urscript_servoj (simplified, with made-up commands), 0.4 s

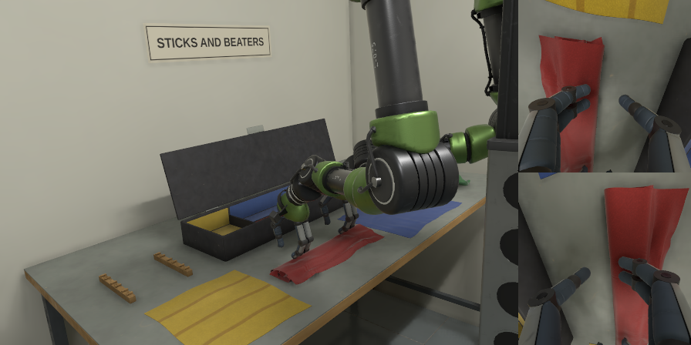R joints -31 -19 104 -35 -44 -132, 404 -91 850, 19 0 -98, -98 0 -19, 40, tips 0 -29 145, 12 28 147, -12 27 147. L joints -28 -21 105 -34 -42 -135, 404 110 850, 19 0 -98, 98 0 19, 40, tips 0 29 145, 12 -28 147, -12 -28 147. Torso joints 750. Base. Camera -289 822 1295, 72 -65 -24, -68 -73 -8
right: servoj([-0.5469, -0.3385, 1.8156, -0.6137, -0.7661, -2.3044])
right: rq_move(175)
right: set_thumb([0.000, -0.029, 0.145])
right: set_index([0.012, 0.028, 0.147])
right: set_middle([-0.012, 0.027, 0.147])
left: servoj([-0.4891, -0.3632, 1.8337, -0.5854, -0.7336, -2.3583])
left: rq_move(174)
left: set_thumb([0.000, 0.029, 0.145])
left: set_index([0.012, -0.028, 0.147])
left: set_middle([-0.012, -0.028, 0.147])
set_torso([0.750])
set_base([0.000, 0.000, 0.0000])

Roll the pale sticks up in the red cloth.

right: servoj([-0.5874, -0.3712, 1.8078, -0.6680, -0.7584, -2.2227])
right: set_index([0.012, 0.028, 0.146])
right: set_middle([-0.012, 0.028, 0.147])
left: servoj([-0.5260, -0.3965, 1.8239, -0.6421, -0.7196, -2.2760])
left: set_index([0.012, -0.028, 0.146])
set_base([0.000, 0.000, -0.0001])
